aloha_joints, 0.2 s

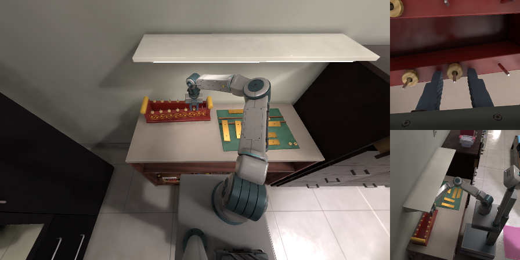R joints 21 72 68 83 111 -71 53, 638 160 104, 1 0 -100, 5 -100 0, 32. Torso joints 535. Base. Camera -5 150 775, 57 0 -82, 1 -100 0
[0.360, 1.264, 1.184, 1.448, 1.935, -1.238, 0.918, 0.29, 0.535, 0.000, 0.000, 0.000]

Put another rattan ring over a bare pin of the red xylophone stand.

[0.362, 1.260, 1.186, 1.452, 1.937, -1.239, 0.919, 0.29, 0.535, 0.000, 0.000, 0.000]
